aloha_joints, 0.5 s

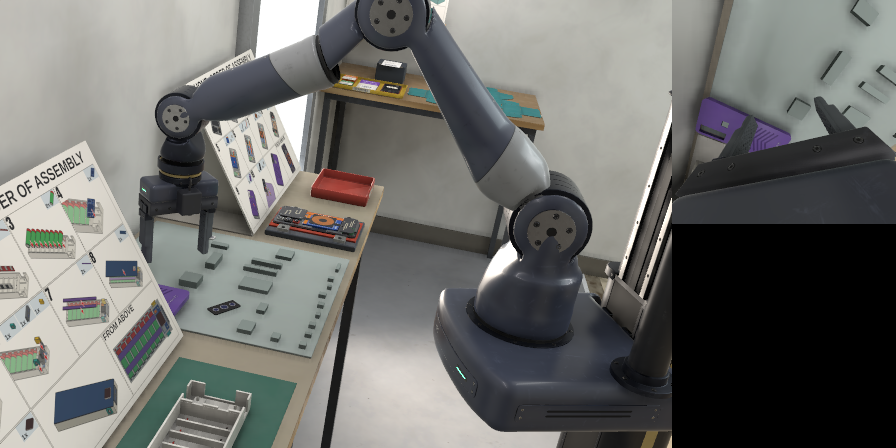R joints 18 51 68 0 61 46, 580 -168 54, 0 0 -100, -90 -43 0, 85. Torso joints 525. Base. Camera 589 927 584, -21 -90 -39, -98 17 14
[0.313, 0.895, 1.180, 0.002, 1.061, 0.811, 0.77, 0.525, 0.000, 0.000, 0.000]

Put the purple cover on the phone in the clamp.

[0.197, 1.080, 0.832, 0.003, 1.225, 0.307, 0.77, 0.525, 0.000, 0.000, 0.000]
